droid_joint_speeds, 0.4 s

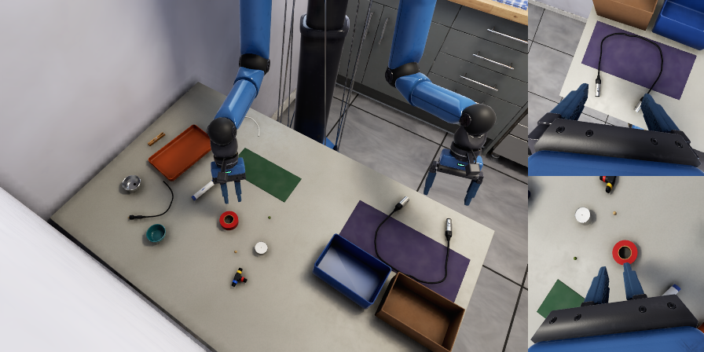R joints 9 3 99 10 -80 155, 540 -252 923, 41 11 -91, 27 -96 1, 28. L joints 23 5 111 11 -93 141, 518 354 1003, 43 -2 -90, -29 -95 -12, 94. Torso joints 789. Base. Camera 1033 -89 1857, -52 -7 -85, -10 99 -2

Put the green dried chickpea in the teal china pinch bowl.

[-0.46, 0.09, -0.25, -0.03, 0.17, 0.08, 0.70, 0.00, 0.00, 0.00, 0.00, 0.00, 0.00, 0.00, 0.000, 0.000, 0.000, 0.000]
